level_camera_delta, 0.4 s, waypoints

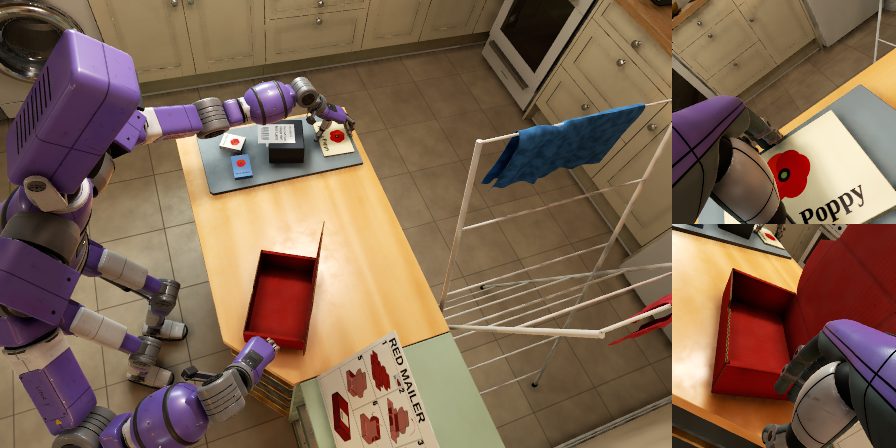R -71 1066 259, -2 100 9, 53 -6 85, 31, tips 15 24 124, 21 70 125, 4 70 125, -12 71 122. L 121 1160 1029, 3 100 -2, -96 2 -29, 96, tips 15 12 123, 21 -105 124, 4 -109 123, -13 -105 121. Base. Camera 1986, 10 86 51, 99 -11 0

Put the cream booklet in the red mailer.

R500500500500500500501t500500500i500500500m500501499r500501500 L513500461500499500483t500484504i500509502m500509502r500506500 B500500500
